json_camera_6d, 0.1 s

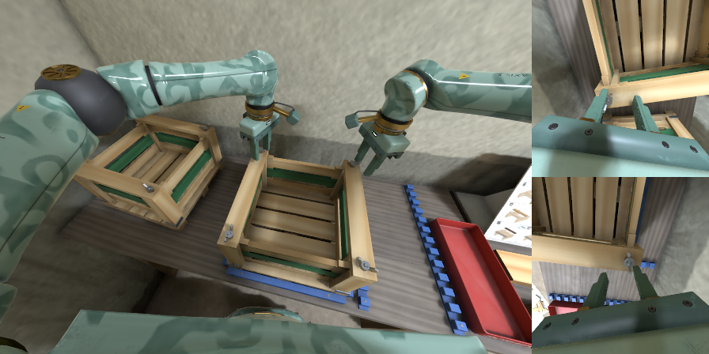R 275 -36 496, -1 63 77, -14 -77 63, 44. L -14 -78 528, 0 63 77, -58 63 -52, 44. Base. Camera 1383, 0 -64 -77
{"right": {"position": [0.275, -0.036, 0.496], "rotation": [-0.990, 0.102, -0.095, -0.139, -0.767, 0.627], "gripper": 0.044}, "left": {"position": [-0.014, -0.078, 0.528], "rotation": [0.815, 0.451, -0.364, -0.580, 0.630, -0.517], "gripper": 0.044}, "base": [0.000, 0.000, 0.000]}

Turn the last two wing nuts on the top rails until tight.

{"right": {"position": [0.256, -0.048, 0.505], "rotation": [-0.991, 0.100, -0.091, -0.135, -0.765, 0.629], "gripper": 0.044}, "left": {"position": [-0.017, -0.096, 0.544], "rotation": [0.813, 0.453, -0.367, -0.583, 0.626, -0.518], "gripper": 0.044}, "base": [0.000, 0.000, 0.001]}
